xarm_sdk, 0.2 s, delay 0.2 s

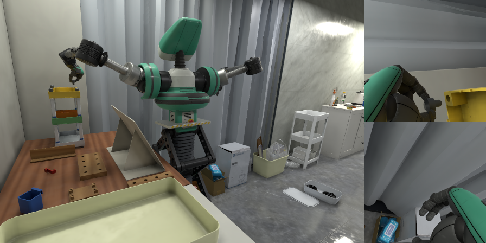R 303 -524 296, 1 0 -100, 91 -41 1, 36, tips 15 21 124, 24 73 126, 6 73 126, -10 40 66, -21 39 60. L 476 538 386, 58 35 -74, -54 84 -3, 7, tips 15 -32 124, 15 -63 125, 7 -45 62, -10 -43 56, -22 -42 51. Base. Camera -1011 601 479, 83 -50 -25, -51 -86 4
right.set_servo_cartesian([302.9, -523.8, 296.3, 179.4, 0.0, 65.8])
right.set_gripper_position(320)
right.move_thumb(15.1, 21.5, 124.3)
right.move_index(23.6, 72.6, 125.8)
right.move_middle(5.9, 72.6, 125.7)
right.move_ring(-9.5, 40.4, 65.5)
right.move_little(-21.3, 39.0, 59.7)
left.set_servo_cartesian([475.7, 538.4, 385.7, -177.9, 42.5, -145.9])
left.set_gripper_position(65)
left.move_thumb(14.9, -31.8, 124.1)
left.move_index(15.2, -63.3, 125.0)
left.move_middle(6.8, -45.0, 62.2)
left.move_ring(-10.5, -42.9, 55.9)
left.move_little(-21.9, -41.8, 51.2)
base.move(0.0, 0.0, 0.0)

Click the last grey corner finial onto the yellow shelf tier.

right.set_servo_cartesian([303.2, -524.0, 296.1, 179.4, 0.0, 65.8])
right.set_gripper_position(318)
right.move_thumb(15.0, 21.7, 124.3)
right.move_index(24.2, 73.0, 125.7)
right.move_ring(-9.6, 40.3, 65.5)
right.move_little(-21.2, 39.1, 59.8)
left.set_servo_cartesian([475.4, 537.0, 382.6, -177.8, 42.4, -146.3])
left.set_gripper_position(0)
left.move_thumb(16.0, -46.6, 119.3)
left.move_index(17.2, -49.7, 120.9)
left.move_middle(6.8, -45.1, 62.2)
left.move_ring(-10.7, -43.2, 55.5)
left.move_little(-21.5, -41.7, 51.2)
base.move(0.0, 0.1, 0.0)
